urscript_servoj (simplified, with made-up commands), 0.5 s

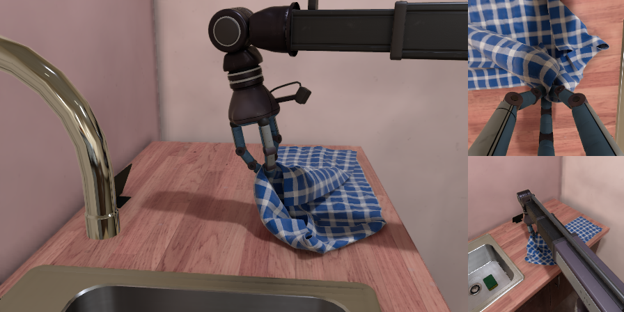R joints 62 131 131 -3 -103 -69, 340 -576 105, -15 18 -97, 98 12 -13, 3, tips 0 -8 148, 8 6 149, -8 5 148. Torso joints 774. Camera 896 -37 369, -63 -71 -30, -75 66 -1
servoj([1.0832, 0.131, 0.131, -0.0555, -1.7999, -1.1962])
rq_move(250)
set_thumb([0.000, -0.008, 0.148])
set_index([0.008, 0.006, 0.149])
set_middle([-0.008, 0.005, 0.148])
set_torso([0.774])

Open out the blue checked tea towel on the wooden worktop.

servoj([1.0911, 0.154, 0.154, -0.0317, -1.7132, -1.2004])
rq_move(255)
set_thumb([0.000, 0.003, 0.142])
set_index([-0.007, -0.004, 0.140])
set_middle([0.005, -0.003, 0.141])
